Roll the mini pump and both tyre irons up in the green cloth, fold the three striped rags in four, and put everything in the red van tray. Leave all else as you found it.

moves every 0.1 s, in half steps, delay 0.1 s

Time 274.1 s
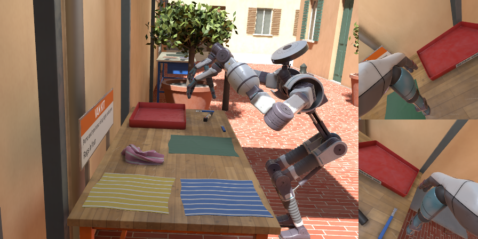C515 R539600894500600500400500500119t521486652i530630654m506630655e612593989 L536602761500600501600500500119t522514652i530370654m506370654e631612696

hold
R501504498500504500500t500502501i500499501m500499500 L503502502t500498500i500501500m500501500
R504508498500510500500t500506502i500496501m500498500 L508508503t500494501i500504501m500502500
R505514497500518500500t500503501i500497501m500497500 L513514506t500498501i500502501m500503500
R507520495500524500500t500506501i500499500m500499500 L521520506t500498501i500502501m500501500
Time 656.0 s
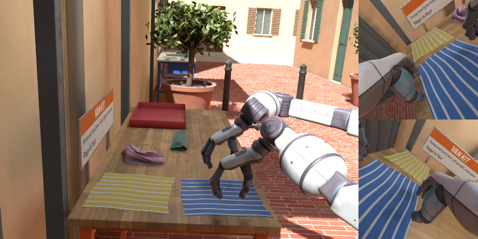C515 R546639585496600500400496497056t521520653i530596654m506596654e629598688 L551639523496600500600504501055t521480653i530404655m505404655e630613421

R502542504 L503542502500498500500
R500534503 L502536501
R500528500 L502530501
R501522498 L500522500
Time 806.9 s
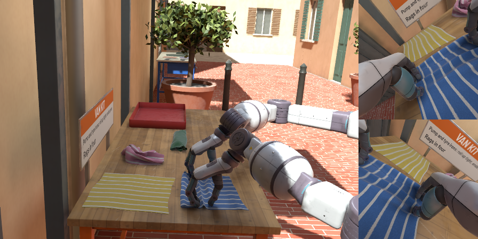C515 R528650593499600500400499499027t522536653i530582654m506583654e626603685 L530651534499600500600501500025t522464653i530419654m506417654e618612436

Rt500501500 Li500501500m500501500
Rm500499500
Rt500501500i500499500 L497502500t500499500i500501500m500501500
hold
R498502499 Lt500498499i500501500m500501500
Rt500501500
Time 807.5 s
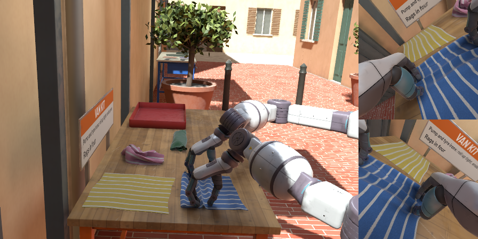C515 R528650593499600500400499499024t522537652i530581654m506582654e626603685 L529651534499600500600501500022t522462652i530421654m506419654e618612437

Lt500498500i500501500
Rm500499501
hold
Rt500501500i500499500m500499500 Li500501500m500501500
Rm500499500 Lt500499500
hold
Rt500501500i500499500m500499500 Li500501500m500501500
Lt500498499
Rt500501500m500499500
Ri500499500 Lm500501500
Rt500501500m500499500
hold
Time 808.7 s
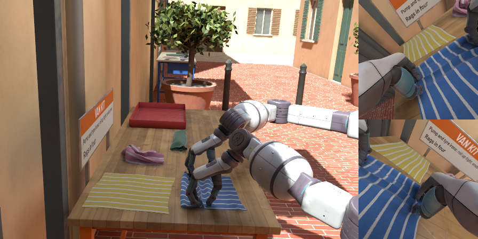C515 R528650593499600500400499499018t522540653i530578654m506580654e626603685 L529651534499600500600501500016t522459652i530423654m506421654e618612437

Rt500501500i500499500m500499500
hold
R497500500t499501500 L497500500
Ri500499500m500499500
Rt500501500
Rt500501500i500499500m500499500
R500502500t500502500
R497502500i500499500m500499500 L497500500
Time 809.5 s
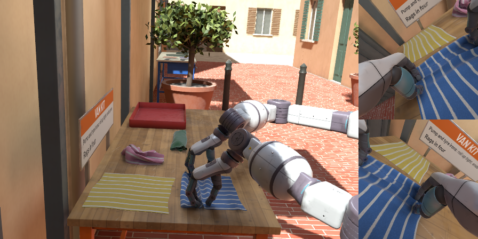C515 R528650593499600500400499499016t522541653i530577654m506578654e626603685 L529651534499600500600501500016t522459652i530423654m506421654e618612437

hold
Ri500499500m500499500
Rt500501500i500499500m500499500
hold
Rt500502500i500499500m500499500
Rm500499500
Ri500499500 L497502500
R497502500i500499500m500498499
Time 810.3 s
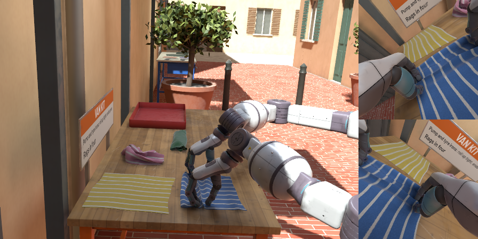C515 R528650593499600500400499499011t522544653i530575654m506576654e626603685 L529651534499600500600501500016t522459652i530423654m506421654e618612437

Rt500501499i500499500m500498500 L500500500
Ri500499500
hold
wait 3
R500500500500500503500t500504500i500498500m500499500 L500500500502500501500t500497500i500502500m500501500
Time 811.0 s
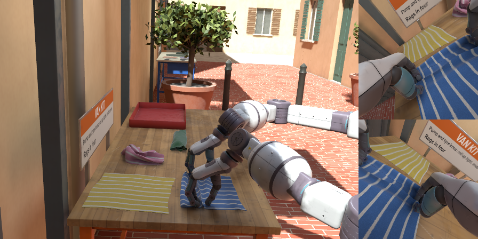C515 R527650593499600500400499499009t522545652i530573654m506574654e626603685 L528651534499600500600501500016t522459652i530423654m506421654e618612437

Rt500506499i500496499m500498499 Lt500494499i500504499m500502499
Rt500506499i500496499 L500502500499500502500
R500502500t500505499i500497499m500498499 L498502499499500502500t500496499i500503499m500502499
L499502502500500503500
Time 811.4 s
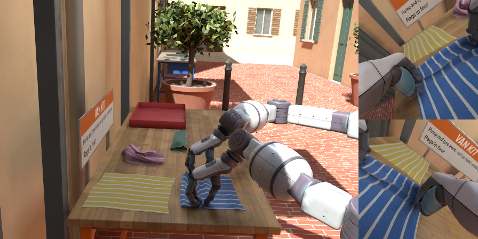C515 R527651593498600500400498499001t522550651i530570653m506572653e626604685 L528651534497600500600503500008t522454651i530427653m506423653e618613437

R500500500500500503500i500497499m500498500 Lt500498500m500501500
Rt500503499 L498500499i500501500m500501500
R498502499 L498500499499500502500
R498502499499500502500m500499500 L498502499500500503500t500499499i500502500m500502500
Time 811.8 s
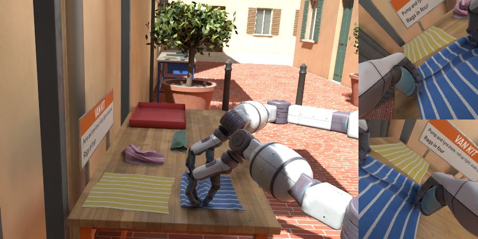C515 R527651593496600500400496499000t522550651i530570653m506571653e626604685 L528651534496600500600504500005t522452651i530428652m506425653e618613436

R498502499500500503500
Rt500503499e502494501 Lt500499500
Ri500496499
R499502502 Lt500499500
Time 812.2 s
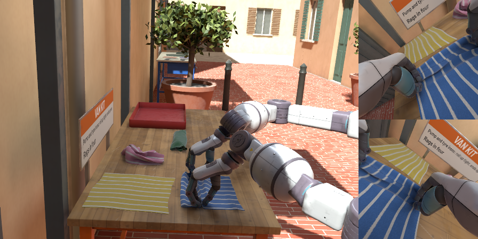C515 R527650593495600500400495499000t522550651i530570653m506570653e626603685 L528651534495600500600505500003t522451650i530429653m506426653e618613436

Lt500498500i500501500m500501500
Rt500504499m500499500 L500500500499500502500
Li500502500
Lt500498500
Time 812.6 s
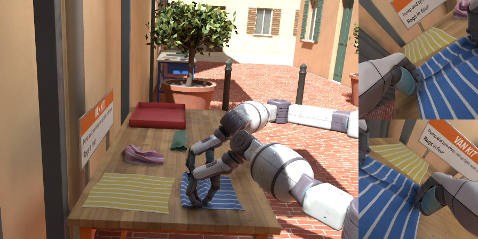C515 R527650593495600500400495499000t522550651i530570653m506570653e626603685 L528651534494600500600506500001t522450651i530429653m506427653e618613436

Rt500506498i500495499m500498500 Lt500496499i500504499m500502500
Rt501510497i499492498m500497499 Lt501492497i500507498m500504499
Rt501511496i499491497 Lt501491497
Rt501512496m500497499 Li500507498
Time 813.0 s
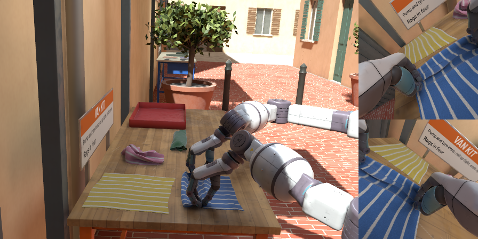C515 R527650593495600500400495499000t522551651i529569654m506568653e626603685 L528651534494600500600506500000t523449651i530430653m506430652e618613436

Ri500491497 Lt500490497i500508498m500502500
hold
Rt501512496i500490497m500498499 Li499508497m500503499
Lt501489496i499509497m500503499
Rt501513496 Lm500503499
Rm500498499
Rt501513495i500489496m500497499
Rt501513495 Lt501488496
R500500500 L499500502
R500496500i499489496 L499496502
R498492499 L500490500i500510497m500502500
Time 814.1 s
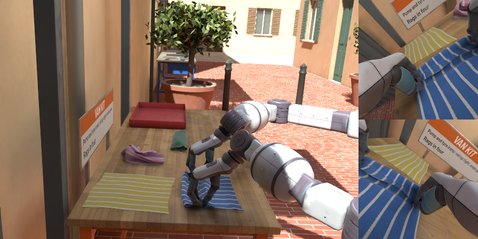C515 R527650593495600500400495499000t522551652i531569654m506566653e627603685 L528651534495600500600505500000t522449651i530430654m506432652e618613436

R498486499 L500486500
R500482500 L500484500m500502499
R500484500 L500484500t501487496i499511496m500502499
R500486500 L500484500
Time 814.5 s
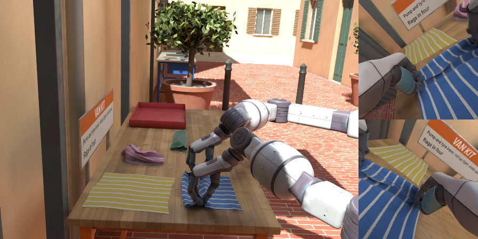C515 R527647593495600500400495499000t522551652i530569654m506566653e626602685 L528648534495600500600505500000t522449652i530431654m506434652e618612436

R501486498 L499484502
R501484498 L499484502m500502500
R500484500 L500484500
R498484499 L500486500t501487495m500503499
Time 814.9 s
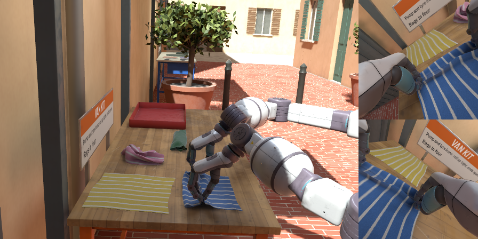C515 R527644593495600500400495499000t522551652i530569654m506566653e626601685 L528644534494600500600506500000t522448652i530430655m506434653e618610437

R498484499 L500486500i500512496
R500488500 L500488500
R500492500 L500492500
R500496500 Li499512495
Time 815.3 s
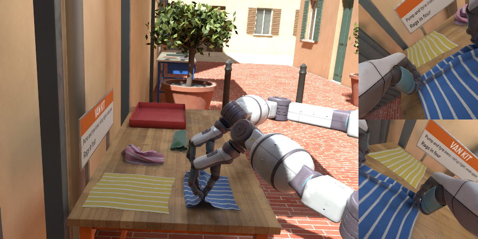C515 R527641593495600500400495499000t522551652i530569654m506566653e626600685 L528641534494600500600506500000t522449652i530430655m506434653e617609437

hold
hold
hold
R500494500 L500492500e500488497
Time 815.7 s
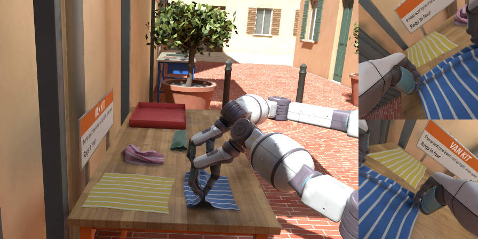C515 R527641593495600500400495499000t522551652i530569654m506566653e626600685 L528641534494600500600506500000t522448652i530430655m506434653e617609437

R500486500499500502500e500488500 L500484500
R500478500 L500476500
R502472501 L502472501
R501470498 L502470501502500501500
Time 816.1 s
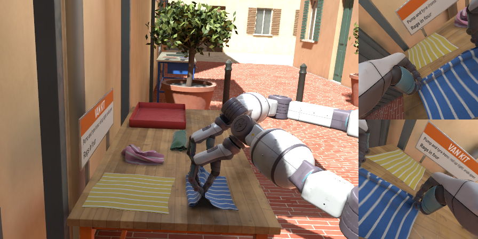C515 R527636593494600500400494499000t522551652i530569654m506566653e626597685 L528637534494600500600506500000t522448652i530430655m506434653e617606437

R500468500500500503500 L500470500500500503500
R500470500 L500470500
R500470500 L502468501
R500468500 L500468500
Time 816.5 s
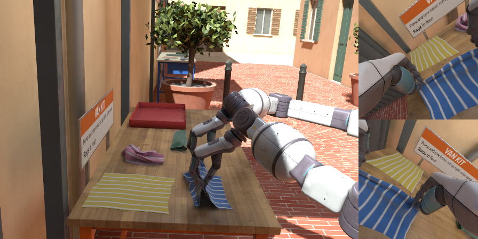C515 R527630593493600500400493499000t522551652i530569654m506566653e626595685 L528630534493600500600507500000t522448652i530430655m506434653e617603437

R500468500e498478496 L499470502500500503500
R500470500500500503500 L499470502
R500470500 L500468500
R500468500 L500468500e499480502
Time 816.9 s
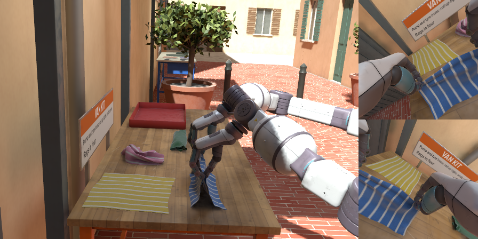C515 R527623593492600500400492499000t522551652i530569654m506566653e626592684 L528623534492600500600508500000t522448652i530430655m506434653e616601438

R500468500 L502470501e499478502
R500470500 L502470501499500502500
R500470500500500503500 L500468500500500503500
R500470500 L500468500
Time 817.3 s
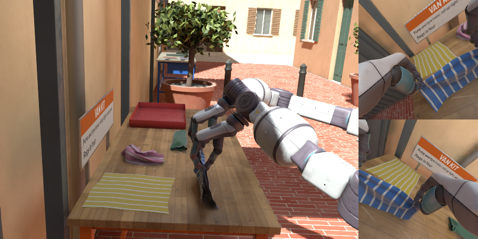C515 R527616592491600500400491499000t522551652i530569654m506566653e626589684 L528616535491600500600509500000t522448652i530430655m506434653e616597439

R500470500 L500470500
R500468500 L500470500499500502500
R500470500e501482498 L500470500
R500478500e500486497 L500476500
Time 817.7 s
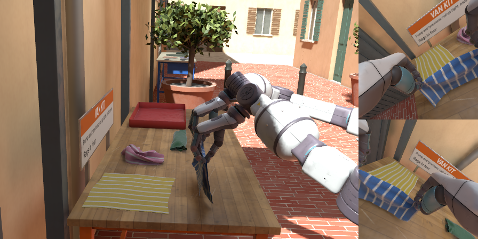C515 R527609592490600500400490499000t522551652i530569654m506566653e626586683 L528610535490599500599510500000t522448652i530430655m506434653e615594439

R500484500500500503500e500488497 L500484500
R500492500e502496501 L500492500
hold
hold
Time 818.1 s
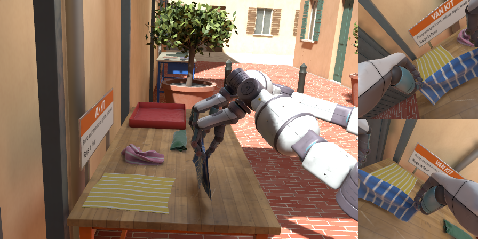C515 R527607592489599500401489499000t522551652i530569654m506566653e626585683 L528607535490600500600510500000t522448652i530430655m506434653e615593440

hold
hold
L500500500502500501500
hold
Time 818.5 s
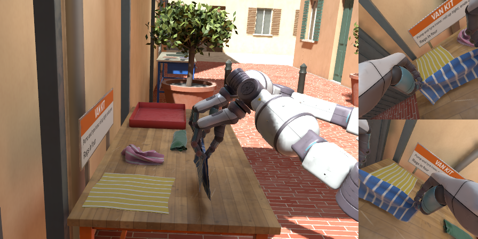C515 R527607593489599500401489499000t522551652i530569654m506566653e626585683 L528607535490599500599510500000t522448652i530430655m506434653e615593440

hold
hold
hold
hold
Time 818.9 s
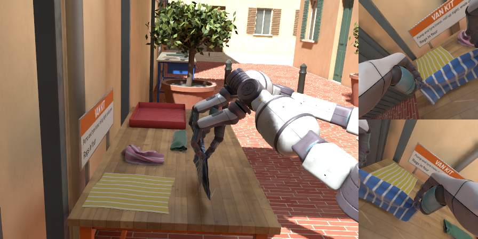C515 R527607593489599500401489499000t522551652i530569654m506566653e626585683 L528607535489599500599511500000t522448652i530430655m506434653e615593440

hold
hold
hold
hold
hold
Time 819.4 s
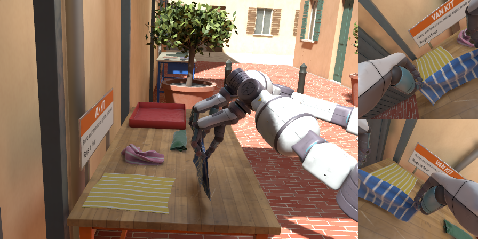C515 R527607593489599500401489499000t522551652i530569654m506566653e626585683 L528607535489599500599511500000t522448652i530430655m506434653e615593440

R511500499 L510500500499500502500
R523500500499500504500 L523500500499500504500
R536500503499500507500 L537500498499500507500e515498478
R544500502500500510500 L545500497500500510500e519502469
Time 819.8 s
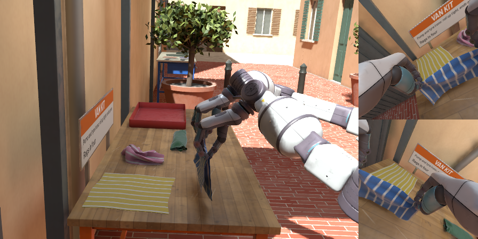C515 R531607593486599500401486499000t522551652i530569654m506566653e628585686 L532608535486599500599514500000t522448652i530430655m506434653e617593437

R547500502500500510500 L547500499501500511500e517502475
R544504502501500508500 L542506498500500510500
R540502501500500510500 L538502500500500510500
R537508501500500510500 L537508501499500507500
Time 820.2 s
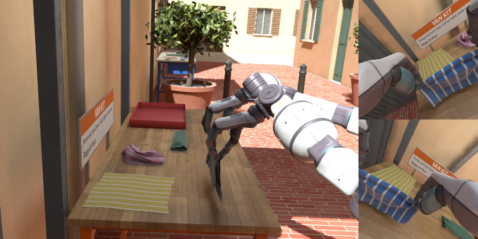C515 R541608593478598500402478499000t522551652i530569654m506566653e634587692 L541608534478597500597522500000t522448652i530430655m506434653e621594431

R534506502501500508500 L534506502501500508500
R533506500499500507500e518502516 L531506499500500510500
R531508499499500507500e519498518 L530508498499500507500
R530510501501500506500e516504515 L530512501499500504500
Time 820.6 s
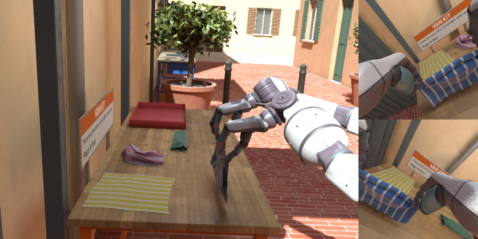C515 R548609593471596500404471500000t522551652i530569654m506566653e638588696 L548609534471596500596529500000t522448652i530430655m506434653e624596427

R528516499499500504500e513512513 L527516501499500504500
R523518500499500504500e511514511 L523518500501500506500
R517520501501500506500e511510511 L517520501499500504500
R511516499 L509516502
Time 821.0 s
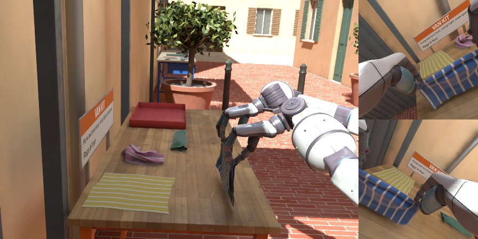C515 R553613593467594500406467500000t522551652i530569654m506566653e641591699 L553613534467594500594533500000t522448652i530430655m506434653e625599425

R501516498 L497516500
R487516500501500496500 L487516500501500496500
R479518501501500493500 L480516500501500493500
R476518499501500493500 L474516500499500494500e495498506
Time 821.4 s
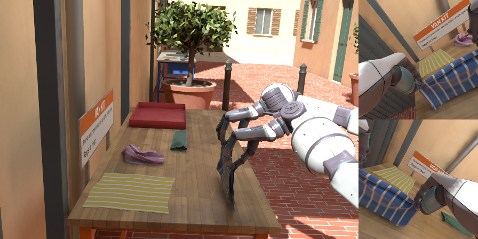C515 R551616593469595500405469499000t522551652i530569654m506566653e640592698 L551616534469595500595531500000t522448652i530430655m506434653e625600426

R473516499499500494500 L473516499501500496500
R473516499499500494500 L473518499502500494500
R472518501499500494500 L470522499501500493500
R469520501501500493500 L468520498501500493500
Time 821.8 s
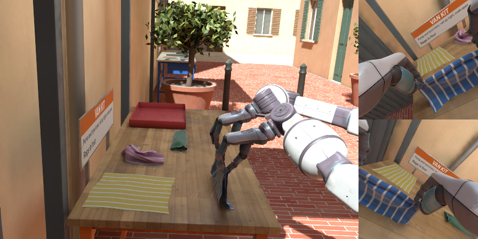C515 R545620593474597500403474500000t522551652i530569654m506566653e637593696 L545620534474597500597526500000t522448652i530430655m506434653e623601428

R467524500501500493500 L469522501501500493500
R467524500499500492500e484504485 L467524500501500493500
R466526501499500492500e486502486 L464524500499500494500
R464524500499500494500e486504486 L464524500499500494500
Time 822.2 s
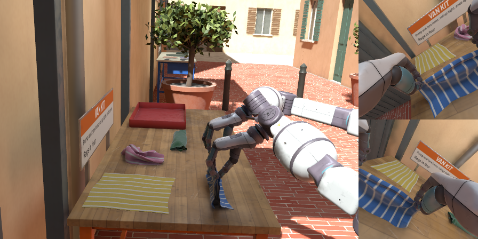C515 R538625593480598500402480500000t522551652i530569654m506566653e633594692 L538626534480598500598520501000t522448652i530430655m506434653e621603430

R466524498499500494500 L467524500501500493500
R467524500501500493500 L467526500501500493500e491504511
R469524501501500493500 L470524499499500494500
R472524501501500496500 L471522498499500494500
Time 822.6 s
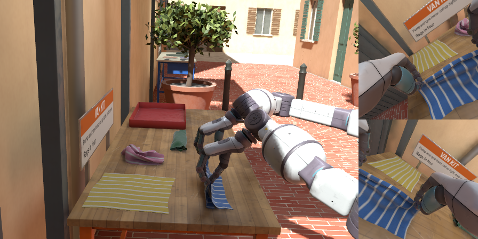C515 R531631593486599500401486499000t522551652i530569654m506566653e629596689 L531631534485599500599515500000t522448652i530430655m506434653e619604434

R472522501500500497500 L473522499501500496500
R473522499500500497500 L473522502500500497500
R474522500500500497500 L476522501500500497500
R476522501500500497500e490502487 L476522499500500497500
